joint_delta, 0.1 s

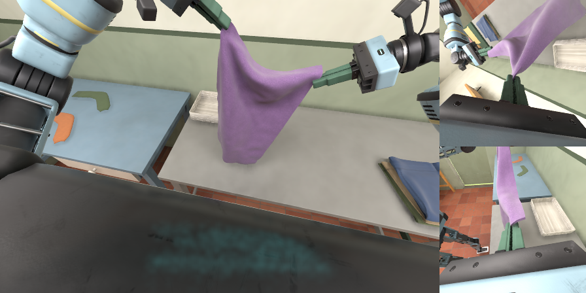R joints 76 40 -35 93 108 -82 -48, 502 -154 435, 10 84 -53, 98 0 19, 2. L joints 100 37 -50 96 99 -78 -150, 499 93 541, 32 -72 -61, 62 65 -44, 3. Torso joints 508. Base. Head 12 52. Camera 100 16 626, 60 13 -79, 21 -98 0

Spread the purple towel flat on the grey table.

R558491472480467461517498 L512511478523461513492497 B500500500 E499500
